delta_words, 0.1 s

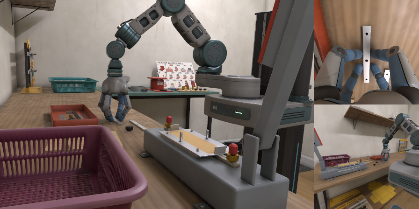R -163 211 1027, 0 100 0, 94 0 -34, 34, tips 0 -27 157, 27 0 158, 0 27 157, -27 0 158. Camera 230, 1 15 99, 100 -3 0

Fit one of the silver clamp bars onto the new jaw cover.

R near 1 close 9t500505500i495500500m500495500r506500500
